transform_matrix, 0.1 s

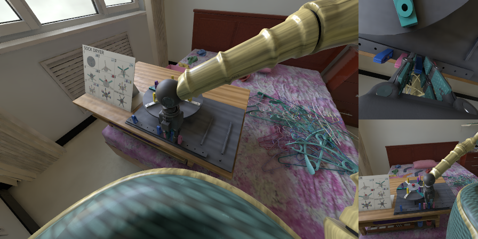R 391 171 63, 0 0 -100, -8 -100 0, 21. Camera 122 29 524, 60 25 -76, 38 -93 0
matrix: 0.997 -0.081 -0.001 0.391 -0.081 -0.997 0.001 0.171 -0.001 -0.001 -1.000 0.063; gripper: 0.021

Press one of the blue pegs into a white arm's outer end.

matrix: 0.997 -0.082 -0.001 0.391 -0.082 -0.997 0.001 0.171 -0.001 -0.001 -1.000 0.063; gripper: 0.000
